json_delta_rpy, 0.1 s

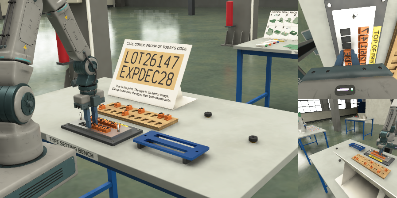R 424 17 38, 1 -1 -100, 98 -20 1, 21. Base. Camera -609 -857 535, 82 49 -29, 50 -86 -5

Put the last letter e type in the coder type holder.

{"arm": {"position": {"x": 0.0, "y": -0.1, "z": 0.0}, "rotation": {"roll": 0.4, "pitch": 0.2, "yaw": 0.0}, "grip": 0.32}}
